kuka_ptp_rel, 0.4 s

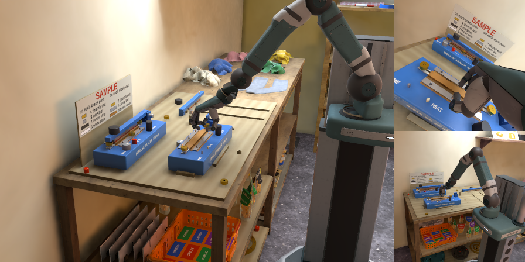R joints 76 28 117 -6 20, 221 -532 111, 22 -3 -98, -2 -100 3, 9, tips 18 29 106, 18 64 108, 6 44 74. Torso joints 642. Base. Camera 1626 -99 701, -88 -29 -37, -31 95 1

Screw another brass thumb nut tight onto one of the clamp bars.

PTP_REL {A1 0.00, A2 -1.12, A3 -0.14, A4 1.26, A5 0.00}
GRIP(8.9)
